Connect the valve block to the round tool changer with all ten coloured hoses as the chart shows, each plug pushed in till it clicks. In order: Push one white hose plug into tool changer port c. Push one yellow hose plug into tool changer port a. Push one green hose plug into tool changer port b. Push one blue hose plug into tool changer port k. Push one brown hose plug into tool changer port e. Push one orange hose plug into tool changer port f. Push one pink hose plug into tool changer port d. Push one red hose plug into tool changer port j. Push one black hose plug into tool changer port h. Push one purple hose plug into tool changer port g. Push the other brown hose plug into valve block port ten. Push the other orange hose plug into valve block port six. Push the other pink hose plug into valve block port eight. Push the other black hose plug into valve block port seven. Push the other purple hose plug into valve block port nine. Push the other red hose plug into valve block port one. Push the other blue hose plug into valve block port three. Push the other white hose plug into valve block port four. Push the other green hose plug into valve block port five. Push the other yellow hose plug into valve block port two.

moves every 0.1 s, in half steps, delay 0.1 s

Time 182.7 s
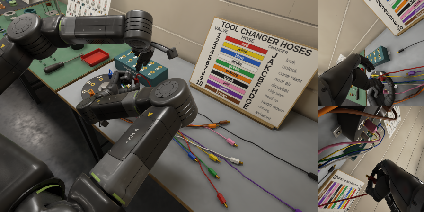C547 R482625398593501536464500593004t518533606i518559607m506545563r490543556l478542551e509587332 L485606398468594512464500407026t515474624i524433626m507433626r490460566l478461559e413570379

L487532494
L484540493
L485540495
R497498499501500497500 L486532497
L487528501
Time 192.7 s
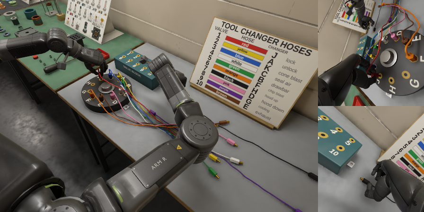C547 R516652415500600500563500578015t517526607i517568608m506543574r490540566l479539560e524608320 L433642434501596529400503494008t516468625i524446626m507445626r490457556l478458551e334601397

Lt502481494i498511495m499508496
hold
hold
hold
L501500497
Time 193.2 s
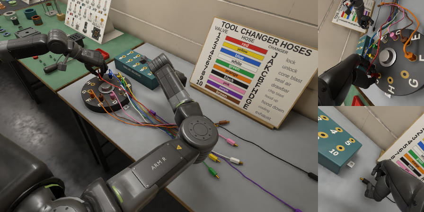C547 R516652415500600500563500578015t517526607i517568608m506543574r490540566l479539560e524608320 L433643434501596529400503493008t515469624i525447626m507445625r490457556l478458551e334601397

hold
hold
hold
R499506498 L501504497
R499516498 L501506497
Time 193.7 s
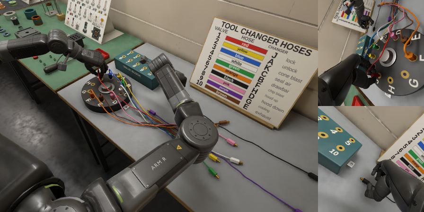C547 R516652415500600500563500578015t517526607i517568608m506543574r490540566l479539560e524608320 L433643434501596530400503493007t514469624i525447626m507445625r490457556l478458551e334601397

R501532497 L499512498
R502540499502502499500 L499516498
R502538499 L499518496
R500530500e496510501 L499520496
R502522499 L497522497t506481494i497508497
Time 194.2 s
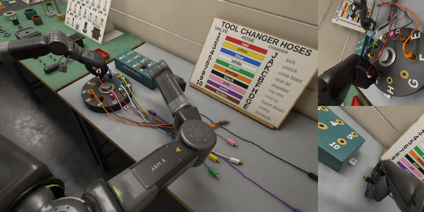C547 R516661415500600501564500577015t517526607i517568608m506543574r490540566l479539560e523612319 L433645434502595530400504494007t513468624i524448625m507445625r490457556l478458551e334602397

R500516500500500500500 L497524499
R499510498
hold
L497512499
L497506499
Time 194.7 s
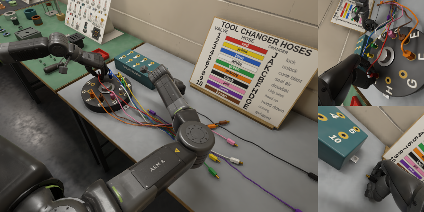C547 R516663415500600501564499577015t517526607i517568608m506543574r490540566l479539560e523613320 L433646434502595530400504494007t513468624i524447626m507445625r490457556l478458551e334603397

L497502499
L499500498
L499498498
Rt500499500 Lt507481493i498509496
Ri499501500 Lt503481494i498510496m499510496
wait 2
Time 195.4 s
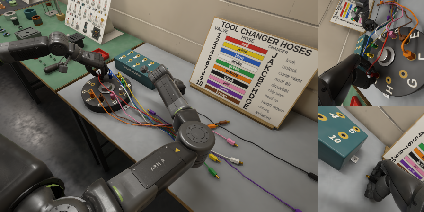C547 R516663416500600500564500577015t517526606i517568607m506543574r490540566l479539560e523613319 L433646434501596529400503494007t513468624i525447625m507444626r490457556l478458551e334602397

Rt501505500i501496501 L499494498
L499490498
Ri501495500 L499490498
Rt500502500i500495500
Ri500495500
Rt500502500i500495500
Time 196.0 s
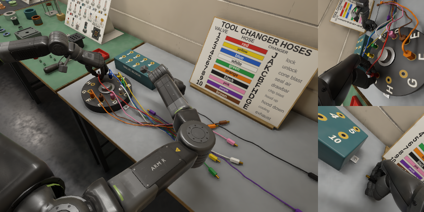C547 R516663416500600500564500577007t517531607i518561608m506543574r490540566l479539560e523613319 L433645434501596529400503494007t514468624i525447626m507444626r490457556l478458551e334602397

Rt500498500i500499500
Rt500502498i500497498m500500499r500500499l500500499
Rt501506497i501494497m500500497r500500497l501500497
Rt501509496i501493496
Rm500500497r500500497l501501497
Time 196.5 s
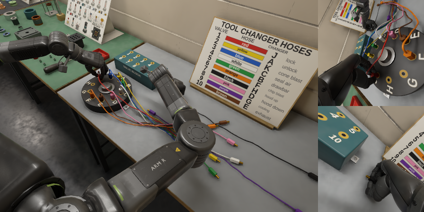C547 R516664416500600500564500577004t518532606i518559606m506543571r490540563l479539558e523613319 L433645434501596529400503494007t514468624i525447626m507444626r490457556l478458551e334602397

Rt500509497i501492497m500500497r500500497l501500497
Rm500500497r500500497
Rm500500497r500500497l500500498
Rt501508496m500500497r500500497l500500498
R501494497 Lt501491497i498505498m499505497
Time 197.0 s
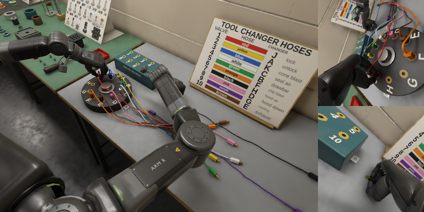C547 R516663416500600500564500577003t518533606i518558607m506543566r491540559l479539554e523612319 L433645434501596529400504494007t514468624i525447626m507444626r490457556l478458551e334602397

R501486497m500500497r499501498l500501498 L500498496t499500500i500501500m500501500
R501472497 L500500496t500501500i500499500m500499500
R501460497 Lt500501500i500498500m500498500
R497450499500498496500m500501499r500501499l500501499 Lt500501500i500497500m500498500
R488444498498494490500 L499500498t500502500i500497500m500497500
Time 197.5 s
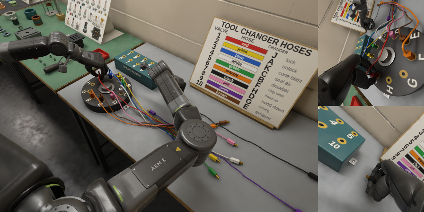C547 R516656415502600500563499578004t518533607i518558607m506544564r490541557l478541552e523610319 L433645434502596529400504493013t514471625i525444626m507442626r490457556l478458551e334602396

R480446497499488481500 Lt501507500i500488500m500490499r500501504l500502502
R471458497500482472500m500501499r500502499l500501499 Li499489500l501503503
R466472496499480466500e491474514 L501492497t501503499r500502507l501502505
R464478497497480465500 L501482497t500498500
R466478496496480463500 L501462497r500499503l500500503e505482502
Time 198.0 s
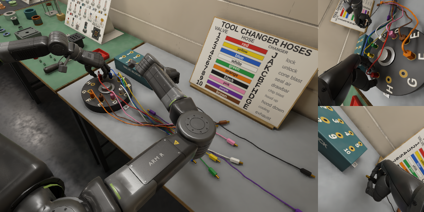C547 R510648415524597501551487585004t518533607i518558607m506545563r490543556l478542551e522603322 L433644434501596529400503493028t515476624i524433626m507432625r490459563l479461556e334602397

R464480495497478465500 L500442496t500498500i499500499r500500502e503472501
R464478495499478464500 L507428495500494500500r500500502l500500502
R465482494499478464500 L515430494500484500500m500501500
R466480496499478464500 L527438493501474502500l500500502
R468482496499480464500 L536452492501466502500r500501501
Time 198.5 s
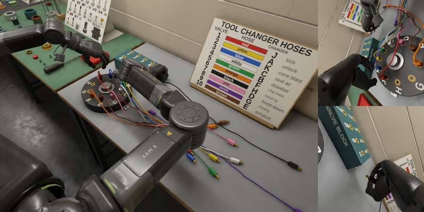C547 R502642415554584507526476594004t518533607i518558607m506545563r490543556l478542551e519599326 L436628433498596529402503482026t515474624i523433625m507433625r490459565l478461559e337595398

R465480494499480464500 L542462492501460502500
R465480494499480464500 L545466493501458502500
R467480494499478464500 L544466491501458502500
R467482494499478464500e484476513 L544464491501458502500
R469480493499480464500 L542464492501458504500e575460504
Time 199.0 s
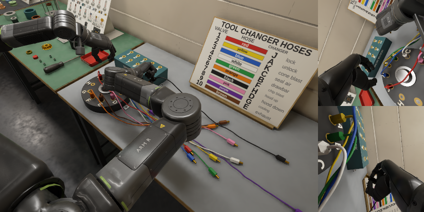C547 R495638415573566516503473596004t518533607i518558607m506545563r490543556l478542551e515595329 L445621432487596527413502452026t515474624i523433625m507433625r490460566l478461559e352588401

R467480494497480465500 L542466492501458504500
R467480494497480465500t500509495 L544464491501458504500
R467484494497478465500 L544466491501458502500
R470482495499478464500 L543466494501460502500
R470482495499478464500 L543466494503460501500
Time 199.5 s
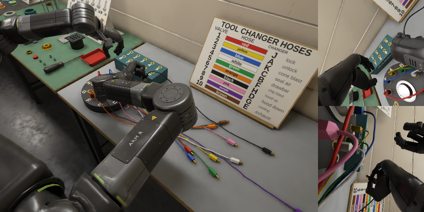C547 R488633415586542529478478595004t518533606i518559607m506545563r490543556l478542551e511590332 L455613431477595520435500424026t515474624i523433625m507433625r490460566l478461559e372580400

R467482494499478464500 L543466494503458503500
R469482493499480464500 L542464492501458504500
R471482492499480464500 L540464493501460502500
R470482495499480464500e495498504 L540466493501460502500
R472484494497480467500e502506499 L545470484503460501500e597476451
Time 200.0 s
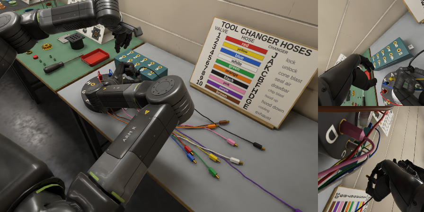C547 R480628414588515545457490589004t518533606i518559607m506545563r490543556l478542551e507586333 L465605429469594511465500406026t515474624i523433625m507433625r490460566l478461559e393574393

R476486494499482470500e509512496 L554480468501462504500
R483484494499486477500e509504494 L556488447503472501500
R487492494500490483500e504506499 L551506432
R490492497501494491500 L538514438500496500500
R494496500 L525512454
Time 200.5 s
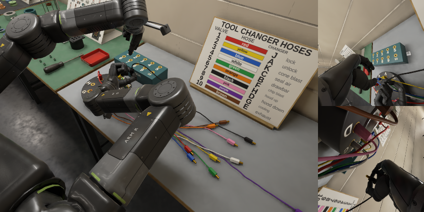C547 R476625414584500554446499584004t518533606i518559607m506545563r490543556l478542551e508587333 L478605416466594505484500401026t515474624i523433625m507433625r490460566l478461559e411572382

L514506475
L504502490
L499500496
hold
hold
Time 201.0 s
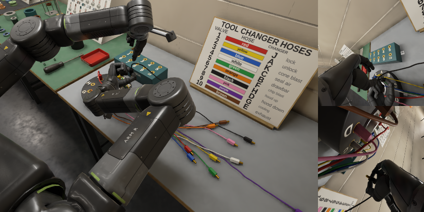C547 R476625414584500554446499584004t518533606i518559607m506545563r490543556l478542551e508587333 L479606414466594505484500401026t515474624i523433625m507433625r490460566l478461559e413572381

hold
hold
R497498499499500498500
L496496500
hold
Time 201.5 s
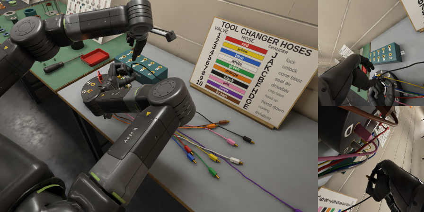C547 R476625414584500554446500584004t518533606i518559607m506545563r490543556l478542551e508587333 L479605414466594505484500401026t515474624i523433625m507433625r490460566l478461559e413572381

Ri501493498
hold
hold
hold
hold
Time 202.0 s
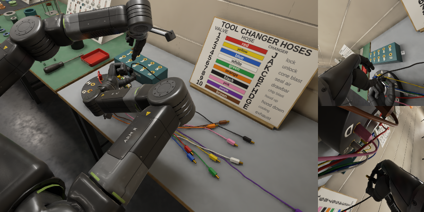C547 R476625414584500554446500584004t518533606i518559608m506545563r490543556l478542551e508587333 L479605414466594505484500401026t515474624i523433625m507433625r490460566l478461559e413572381

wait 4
L496508495
L493518492
R497498499 L488532492
L486540491
L484542493
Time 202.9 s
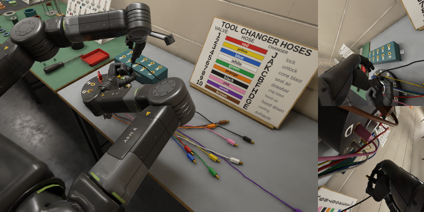C547 R476625414584500554446500584004t518533606i518559608m506545563r490543556l478542551e508587333 L478610413466594505484500401026t515474624i523433625m507433625r490460566l478461559e410575384

L487536494
L488528498
L488526498
L488522498
L489518500
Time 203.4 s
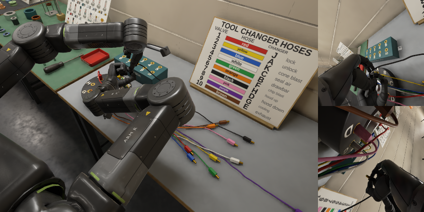C547 R476625414584500554446500584004t518533606i518559608m506545563r490543556l478542551e508587333 L474619413466594505484500401026t515474624i523433625m507433625r490460566l478461559e407579387

L493510499
hold
L499498498
Lt500498500i500501500m500503500
Lt500495500i500504500m500505500
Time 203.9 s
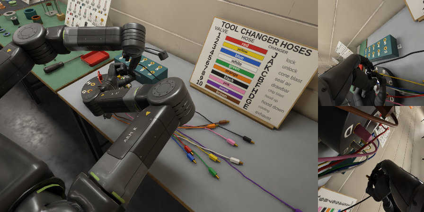C547 R476625414584500554446500584004t518533606i518559608m506545563r490543556l478542551e508587333 L474621413466594505484500401026t515474624i523433625m507433625r490460566l478461559e407580388

Lm500505500
Lt500496500i500504500m500505500
Lt500499500i500504500m500505500
Lt500501500i500504500m500506500
Li500504500m500506500
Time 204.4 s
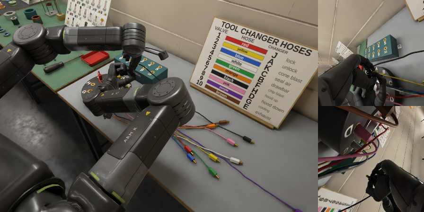C547 R476625414584500554446500584004t518533606i518559608m506545563r490543556l478542551e508587333 L474621413466594505484500401015t515469624i524439625m507441626r490460566l478461559e407580388

Li500504500m500506500
Li500504500m500500499
Li500504500
Li500504500
Lt500497500i500500499m499502500
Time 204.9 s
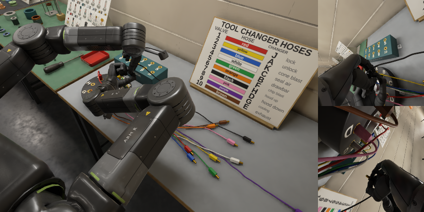C547 R476625414584500554446500584004t518533606i518559608m506545563r490543556l478542551e508587333 L474621413466594505484500401012t515471625i524444626m507443625r490460566l478461559e407580388

Lt501492498i499502499m499504499r500500499l501500499
Lt501491498i499503499m499505499r500500497l501500497
Lt501490498i499504499m500505498
Lt501490497i499505498m500506497r500500497l501500497
Lt501489497i499506498m500506497r500500497l501499497
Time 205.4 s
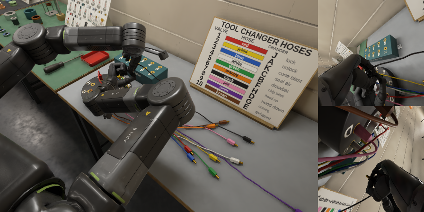C547 R476625414584500554446500584004t518533606i518559608m506545563r490543556l478542551e508587333 L474621413466594505484500401009t515469624i523444625m506444626r490460563l479461557e407580388

Lt500487497i499507498m500508497
Lt500487496r500500497l500500498
Lr500500497l500500498
Rt501504497i501496498 Lt500486496m499508496l500500498
Rt501500500i500499500 Lr500499498l500499498
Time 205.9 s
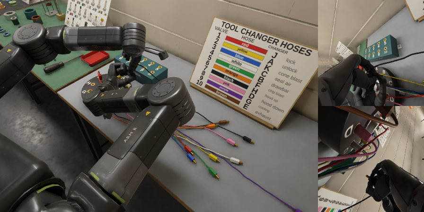C547 R476625414584500554446500584004t518533606i518559608m506545563r490543556l478542551e508587333 L474621413466594505484500401008t515468624i524445625m507445626r491460559l479460553e407580388

Rt500499500i500501500 Lt500485495m499509495
Rt500498500i500501500 Ll500499499
Rt499497501i500502500 Li498507497r499499499l500499499
Rt500497501i500502500 Lt501484495
Rt499492500i499509499m500499504r500499504l500498503 Lr499499499
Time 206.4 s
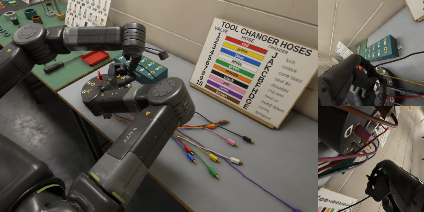C547 R476625414584500554446500584008t518530607i518562608m506545563r490543556l478542551e508587333 L474621413466594505484500401008t515469624i524446625m507445625r490459557l478459551e407580388

Rt499491499i499511500m500498507l500499503
Rm500499508r500498507l501498506
Ri499504500m500500506r500500504l501500504 Lt501483495r500498499
Rm500500505r500501503l500500503
Rr500500502l500500502
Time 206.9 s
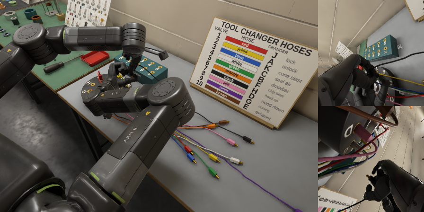C547 R476625414584499554446500584022t517521606i517573608m506544571r490542563l479540557e508587333 L474621413466594505484500401008t515469624i523446625m507445625r490457556l478459551e407580388

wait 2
Rr500499501l500500501
hold
Rr500499501
Rr500500501l501499501
R494498496 L499492498e499488496
R485498489 L499482498e503478492
R473500481 L497468499i499506498m498509496e499470492
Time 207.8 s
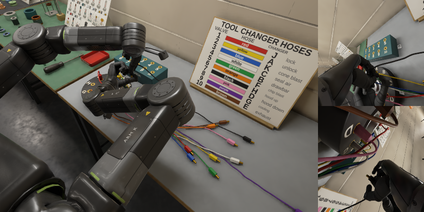C547 R475625413584500554446500584022t517521606i517573608m506543574r490540566l479539560e508587333 L474620413466594505484500401008t515469624i523446625m507445625r490457556l478459551e407578387

R459500473 L496458500502504499500e496466491
R457504468500502506500 L490464506502510499500
R465502467501508513500 L483480517500518500500
R486496469502514521500 L475494529498526501500
R500494474500516528500 L469504536498534501500
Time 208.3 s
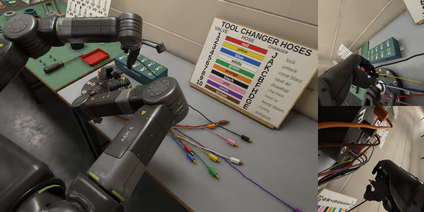C547 R467626407586504552448497586022t517521606i517573608m506543574r490540566l479539560e504590336 L472613415467594508476500403008t515468624i524445625m505445625r490457556l478459551e401573389

R512490476502520532500t500505500i500495500e510510494 L464508540501540502500
R516488476503520533500t500503499i501497499e512510493 L463508543500542500500
R516488476503520533500t500502500i500498500e514512492 L460510540500542500500t500484495m500510495
R518492475501520534500t500499500i500499500e518518491 L458514534498542501500
R519488477501522536500t500503500i500496499m500500499r500500498l500500498e516516491 L455508529501544502500t500483495
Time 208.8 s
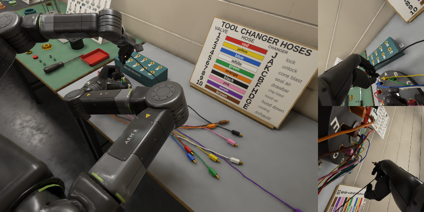C547 R471625400588530537467482593018t517524606i517570607m506543574r490540566l479539560e508593334 L462616427471594520442499418008t515468624i524446625m505445625r490457556l478459551e383576397

R518490475501522536500t500502500i500499500m500500501r499500500l500500499e516516491 L452508521500542500500
R518488475503520533500t500503499i500497499m500500499 L448510514500542500500t500483494
R521488477503520533500t500500501i500501501m500500501r500500501l500500501 L443508508498542501500
R521490477503520533500t500500501 L439508498498542501500e409516504
R521490477501520534500 L437510493498542501500
